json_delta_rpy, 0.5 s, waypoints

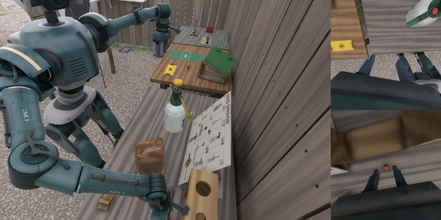R 579 -367 60, 22 -1 -98, 0 -100 1, 38. L 359 326 346, -2 1 -100, -30 -96 0, 59. Base. Camera 594 -553 746, -16 72 -68, 97 25 3

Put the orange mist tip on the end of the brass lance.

{"right": {"position": {"x": 2.4, "y": 0.2, "z": -44.5}, "rotation": {"roll": 0.4, "pitch": -0.3, "yaw": 0.0}}, "left": {"position": {"x": 0.0, "y": 0.3, "z": -0.5}}, "base": {"forward": 0.1, "left": 0.1, "turn_left": 0.0}}
